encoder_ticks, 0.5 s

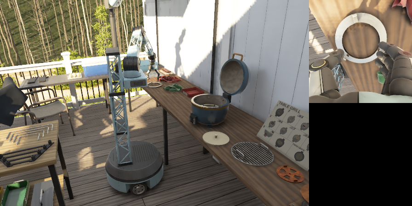R joints -73 57 -11 83 13 42 65, 382 705 103, 1 0 -100, 99 -14 1, 97, tips 0 -61 176, 30 59 178, 0 59 178, -30 59 178. Torso joints 614. Base. Camera -113 -1984 894, 17 91 -38, 98 -20 -5
1220,2691,1920,2989,2200,2527,2784,97,0,-61,176,30,59,178,0,59,178,-30,59,178,614,0,0,2048

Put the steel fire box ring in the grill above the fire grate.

1223,2727,1927,2979,2204,2499,2783,98,0,-62,176,30,60,178,0,60,178,-30,60,178,614,0,0,2048
